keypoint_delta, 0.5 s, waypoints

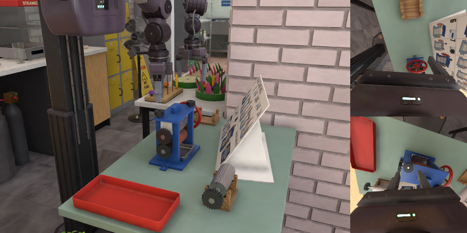R -54 299 1009, 0 100 0, 5 0 100, 47. L 68 295 1295, 0 100 0, 82 0 -57, 110. Base. Camera 552, 0 35 94, 100 0 0

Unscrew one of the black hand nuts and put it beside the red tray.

R499558499504501500498501500 L500500500 B500500500
